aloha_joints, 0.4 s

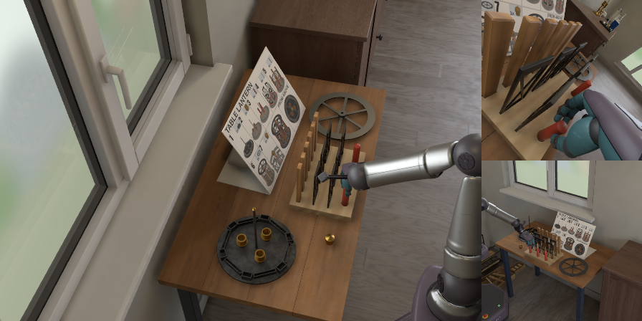R joints 73 26 44 116 -78 41 101, 398 -322 101, 0 0 -100, 24 -97 0, 19, tips 15 29 125, 24 63 126, 6 64 126, -10 40 66, -21 39 59. Torso joints 515. Base. Camera 315 852 1631, 22 -60 -77, -96 -28 -5
[1.274, 0.457, 0.766, 2.017, -1.358, 0.714, 1.755, 0.20, 0.015, 0.029, 0.125, 0.024, 0.063, 0.126, 0.006, 0.064, 0.126, -0.010, 0.040, 0.066, -0.021, 0.039, 0.059, 0.515, 0.000, 0.000, 0.000]

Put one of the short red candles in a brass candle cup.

[1.273, 0.458, 0.765, 2.018, -1.360, 0.713, 1.757, 0.01, 0.016, 0.038, 0.123, 0.023, 0.056, 0.124, 0.006, 0.059, 0.125, -0.010, 0.041, 0.065, -0.021, 0.039, 0.059, 0.515, 0.000, 0.000, 0.000]
